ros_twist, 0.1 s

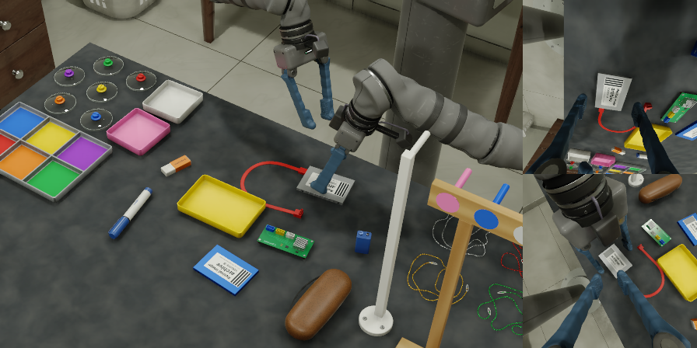R 411 1 135, 10 43 -90, 97 -23 0, 30. L 440 62 54, 9 -30 -95, 96 29 0, 90. Camera 1415 740 1229, -53 -47 -71, -66 75 0

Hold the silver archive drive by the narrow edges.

right_twist: {linear: {x: 0.000, y: 0.000, z: 0.000}, angular: {x: 0.00, y: 0.00, z: 0.00}}
right_gripper: {position: 0.030}
left_twist: {linear: {x: 0.000, y: 0.000, z: 0.000}, angular: {x: 0.00, y: 0.00, z: 0.00}}
left_gripper: {position: 0.090}
